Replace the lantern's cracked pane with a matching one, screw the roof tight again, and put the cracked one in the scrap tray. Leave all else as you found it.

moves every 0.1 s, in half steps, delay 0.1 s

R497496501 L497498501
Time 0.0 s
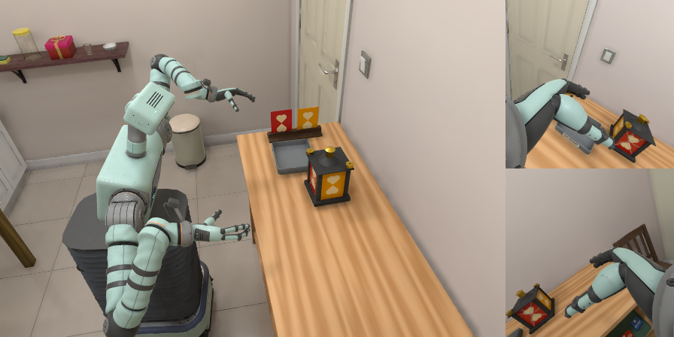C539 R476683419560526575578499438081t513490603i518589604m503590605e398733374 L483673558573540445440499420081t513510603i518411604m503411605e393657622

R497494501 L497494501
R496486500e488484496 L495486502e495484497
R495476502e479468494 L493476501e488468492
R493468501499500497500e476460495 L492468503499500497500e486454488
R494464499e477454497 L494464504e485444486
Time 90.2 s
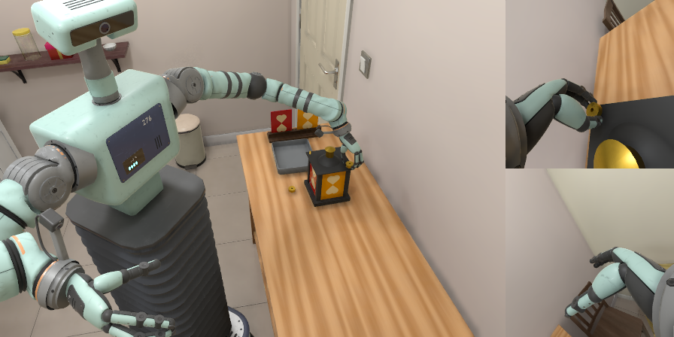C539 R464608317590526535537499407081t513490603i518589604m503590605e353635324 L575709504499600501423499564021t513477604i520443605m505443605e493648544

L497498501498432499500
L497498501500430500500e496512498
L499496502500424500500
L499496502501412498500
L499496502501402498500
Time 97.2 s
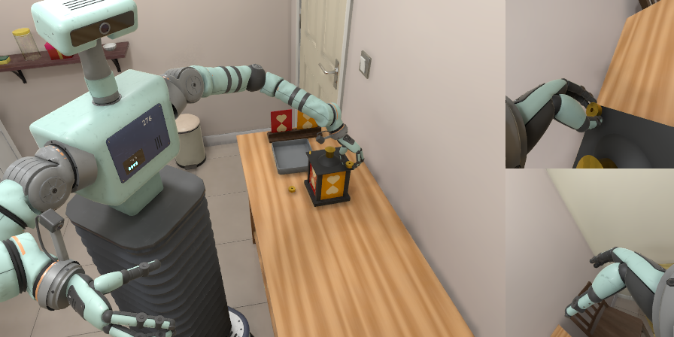C539 R464608317590526535537499407081t513490603i518589604m503590605e353635324 L575709504499600500407499536021t512477604i520443605m505443605e493642548

L499496502500420500500
L499496502500408500500
L499496502501400498500
L501496503501396498500
L501496503501396498500
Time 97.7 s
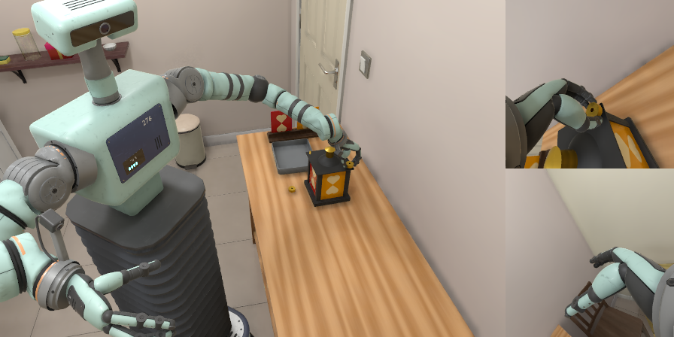C539 R464608317590526535536499407081t513490603i518589604m503590605e353635324 L575709504499600499411499454021t513477604i520443605m505443605e495649541

L501496503501396498500
L499496502502396501500t502487497
L498496504502394501500
L498496504502412501500
L497496501500442500500
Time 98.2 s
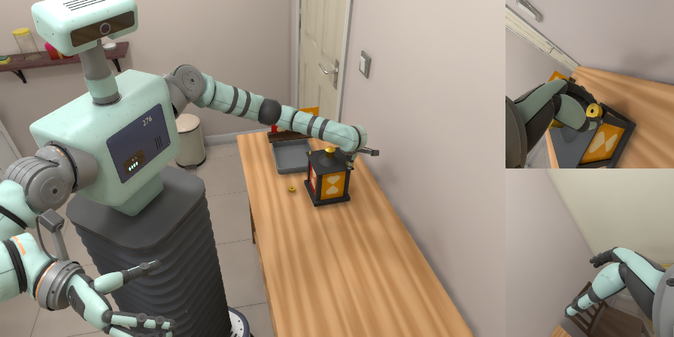C539 R464608317590526535536499407081t513490603i518589604m503590605e353635324 L575709504500600499489499401021t512478604i520444605m505444605e504659517

L496496503500468500500
L496496503
hold
hold
hold
Lt501493498i500503499m500502499
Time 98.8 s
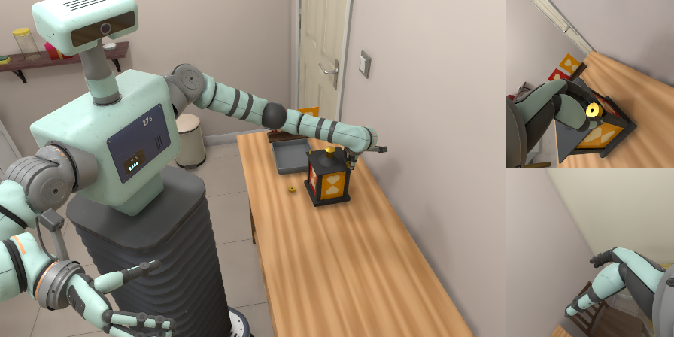C539 R464608317590526535536499407081t513490603i518589604m503590605e352635324 L575709503500600500510500400021t513478604i520444605m505444605e508657507

Lt500501500i500501500m500501500
L496496503500498500500i500499500m500499500
Lt500501500i500498500m500498500
Lt500501500i500497500m500497500
Lt500502500i500497500m500497500
L499498502t500504500m500497500
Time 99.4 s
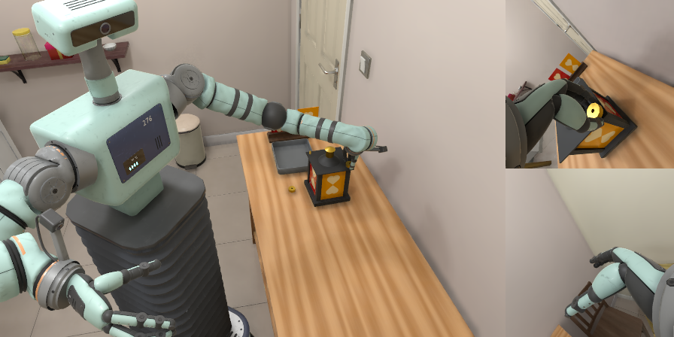C539 R464608317590526535537499407081t513490603i518589604m503590605e353635324 L575709504500600500511500401026t513480605i520441605m505442605e508657507

Lt500503500
Li500499500m500498500
Li500498500
L499496502500524500500
L499496502500564500500
L496498503500590500500
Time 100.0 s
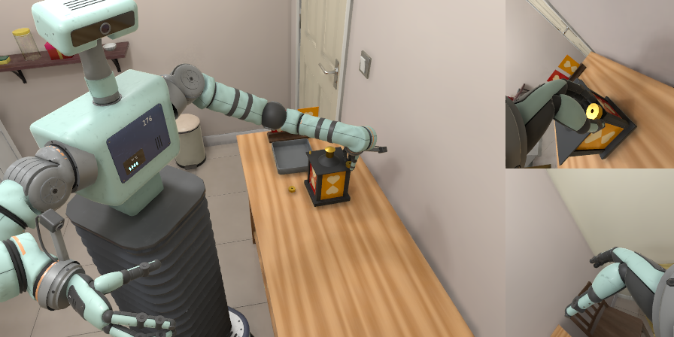C539 R464608317590526535537499407081t513490603i518589604m503590605e353635324 L575709504500600500503500400033t512484604i520438605m505438605e507658509

L496498503498598499500
L496498503498600499500e470470597
L497498501499600502500
L499498502499600502500
L500498500497600501500
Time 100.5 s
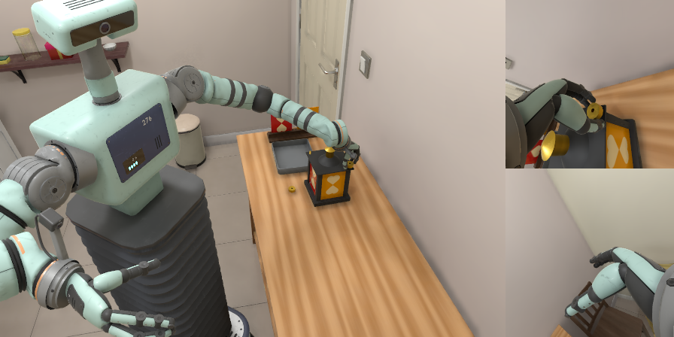C539 R464607318590526535537499407081t513490603i518589604m503590605e353635324 L575709504500600500423500436033t512484605i520438605m505438605e498654534

L499496502497598501500
L499496502497592501500
L498496504498582499500
L499496502498572499500
L501496503498566499500
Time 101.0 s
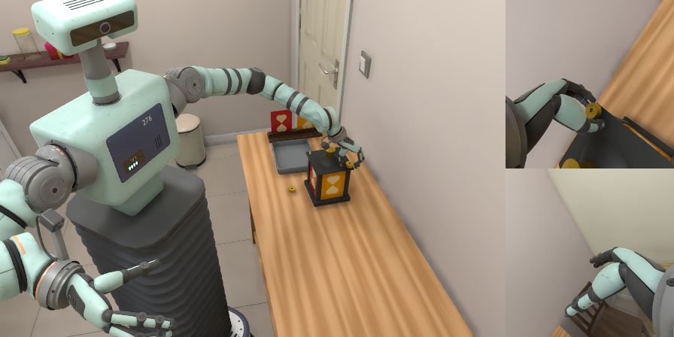C539 R464608317590526535537499407081t513490603i518589604m503590605e353635324 L575709504499600501402499519033t512484605i520438605m505438605e493644547

L501494503498560499500
L501494503500564500500
L499496502499572502500
L498496499497582501500
L500496500498592499500
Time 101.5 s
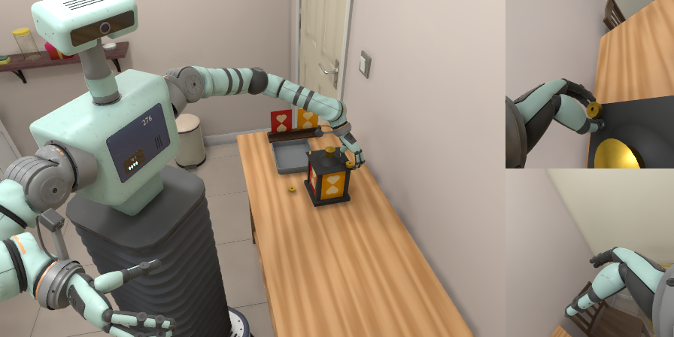C539 R464608317590526535537499407081t513490603i518589604m503590605e353635324 L575709504499600501432499573033t512484605i520438605m505438605e495645544

L498496499500584500500
L497496496500558500500
L498496499500532500500
L497496501
L496496503503502499500
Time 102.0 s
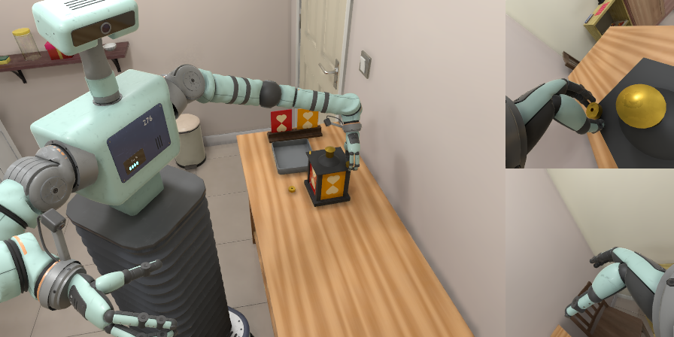C539 R465608317590527535536499407081t513490603i518589604m503590605e353635324 L575709504499600499489501599033t512484605i520438605m505438605e505648528

L496496503
hold
hold
Lt500494500i500504500m500504500
hold
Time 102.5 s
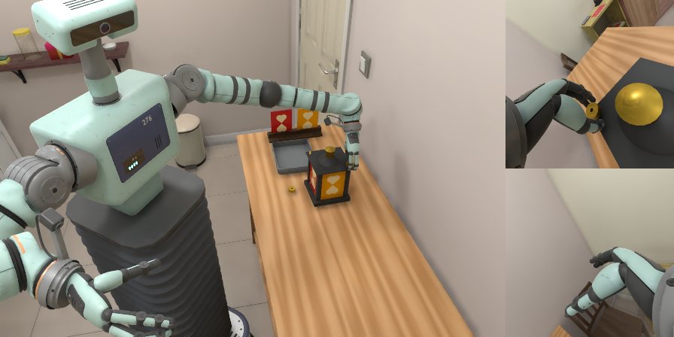C539 R464607318590526535537499407081t513490603i518589604m503590605e353635324 L575709504500600500490500599033t512484605i520438605m505438605e505648528

Li500504500m500504500
Lt500497500i500504500m500504500
Lt500497499i499501500m500501500
Lt501492498i499503499m500502499
Lt501487496i499505499m500505498
hold
L500496500500482500500t501488497i499506499m500506498
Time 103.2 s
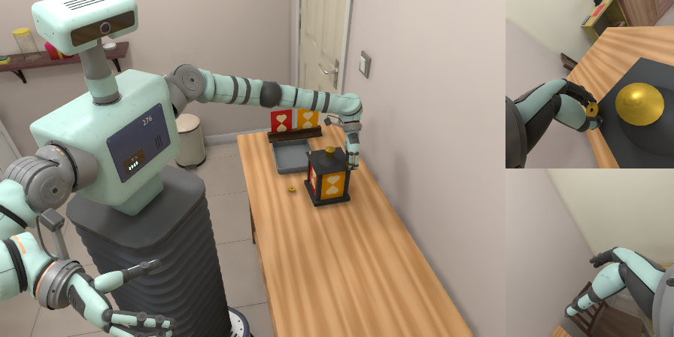C539 R464608317590526535537499407081t513490603i518589604m503590605e353635324 L575709504500600501489499599022t513477604i520442605m505443605e505648528

L498496499500450500500
L497496501500426500500i499507498
L497496501501416498500
L497496501499416497500
L497498501498422499500
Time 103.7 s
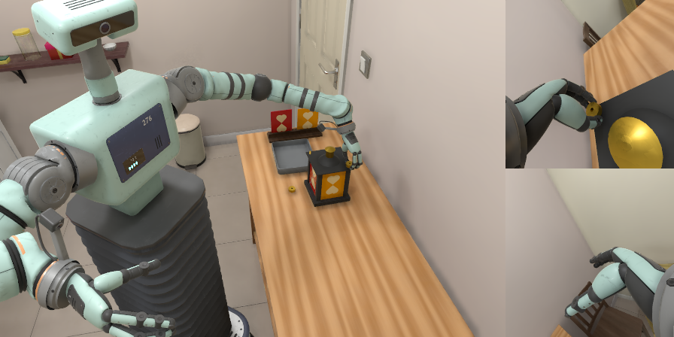C539 R464608317590526535537499407081t513490603i518589604m503590605e353635324 L575709504499600502443498582021t513477604i520443605m505443605e496647542

L500496500498430499500
L498496499498438499500
L498496499500438500500
L499496502500430500500
L499496502501420498500
